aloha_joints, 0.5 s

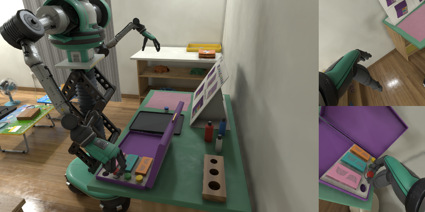R joints 30 94 -88 76 52 14 52, 305 -657 839, 11 -1 -99, 97 -23 11, 15, tips 15 32 124, 24 64 125, 5 62 124, -10 43 56, -22 42 51. L joints -14 26 42 129 52 -93 -20, 329 420 1025, 0 1 -100, -98 18 1, 96, tips 15 12 123, 21 -106 124, 4 -106 125, -13 -107 122, -28 -104 102. Torso joints 367. Base. Camera 499 -1200 1358, -6 89 -45, 100 6 -2
[-0.253, 0.448, 0.739, 2.254, 0.915, -1.625, -0.344, 1.00, 0.015, 0.012, 0.123, 0.021, -0.106, 0.124, 0.004, -0.106, 0.125, -0.013, -0.107, 0.122, -0.028, -0.104, 0.102, 0.530, 1.633, -1.535, 1.319, 0.902, 0.253, 0.899, 0.16, 0.015, 0.032, 0.124, 0.024, 0.064, 0.125, 0.005, 0.062, 0.124, -0.010, 0.043, 0.056, -0.022, 0.042, 0.051, 0.367, 0.000, 0.000, 0.000]

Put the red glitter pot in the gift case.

[-0.253, 0.448, 0.739, 2.254, 0.915, -1.625, -0.344, 1.00, 0.015, 0.012, 0.123, 0.021, -0.106, 0.124, 0.004, -0.106, 0.125, -0.013, -0.107, 0.122, -0.028, -0.104, 0.102, 0.529, 1.617, -1.541, 1.303, 0.921, 0.258, 0.881, 0.01, 0.016, 0.051, 0.117, 0.022, 0.054, 0.122, 0.006, 0.054, 0.121, -0.010, 0.043, 0.056, -0.022, 0.042, 0.051, 0.367, 0.000, 0.000, 0.000]
